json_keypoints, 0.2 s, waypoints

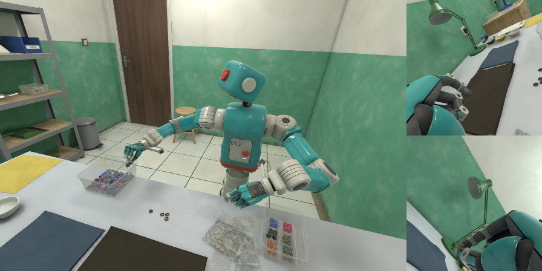R 337 -373 133, 76 -10 -64, 63 -12 77, 0, tips 10 27 82, 11 35 83, 4 29 44, -6 27 40, -14 27 35. L 413 10 154, -12 -51 -85, -68 67 -31, 30, tips 10 -4 72, 10 -58 73, 4 -29 49, -6 -27 44, -14 -26 39. Camera 792 23 522, -87 -24 -44, -28 96 4
{"right": {"points": [245.5, -360.6, 209.8, 330.7, -371.9, 125.5, 343.2, -374.3, 140.8], "thumb": [9.8, 26.5, 81.9], "index": [10.8, 35.2, 82.9], "middle": [4.2, 28.7, 44.1], "ring": [-6.4, 27.1, 39.8], "little": [-14.4, 26.9, 35.3]}, "left": {"points": [427.2, 71.6, 256.3, 396.1, 26.9, 146.5, 430.0, -6.6, 162.0], "thumb": [9.9, -3.6, 72.1], "index": [10.0, -58.2, 72.8], "middle": [4.2, -29.0, 48.6], "ring": [-6.3, -26.8, 43.8], "little": [-14.4, -26.2, 39.0]}}

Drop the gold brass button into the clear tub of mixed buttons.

{"right": {"points": [243.2, -380.3, 215.7, 319.7, -401.9, 125.3, 332.9, -406.5, 139.8], "thumb": [11.2, 33.6, 79.4], "index": [11.8, 28.4, 81.1], "middle": [4.1, 28.7, 44.4], "ring": [-6.5, 26.7, 40.2], "little": [-14.3, 26.9, 35.2]}, "left": {"points": [422.3, 95.2, 260.2, 390.9, 50.7, 150.3, 425.0, 17.0, 165.7], "thumb": [9.8, -3.9, 72.1], "index": [9.9, -58.7, 72.5], "middle": [4.2, -29.2, 48.1], "ring": [-6.3, -26.4, 43.5], "little": [-14.3, -26.2, 39.0]}}
